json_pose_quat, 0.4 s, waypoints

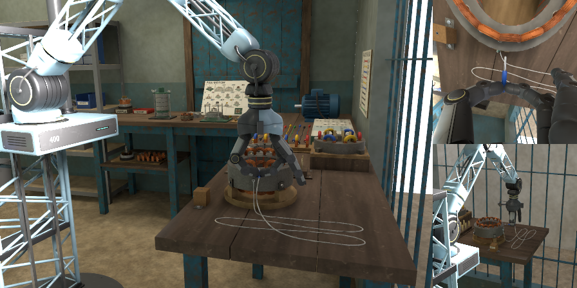R 793 60 119, 0 0 -100, 94 34 0, 0, tips 0 -14 158, 30 101 173, 0 9 160, -30 102 173. Base. Camera 1075 -780 406, -42 88 -22, 90 43 -3
{"arm": {"position": [0.793, 0.060, 0.119], "rotation": [0.002, 0.576, 0.817, 0.000], "gripper": 0.000, "thumb": [0.000, -0.014, 0.158], "index": [0.030, 0.101, 0.173], "middle": [0.000, 0.009, 0.160], "ring": [-0.030, 0.102, 0.173]}, "base": [0.000, 0.000, 0.000]}

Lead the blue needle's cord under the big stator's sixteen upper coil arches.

{"arm": {"position": [0.795, 0.075, 0.119], "rotation": [0.002, 0.568, 0.823, 0.000], "thumb": [0.000, -0.012, 0.156], "middle": [0.000, 0.004, 0.157]}}
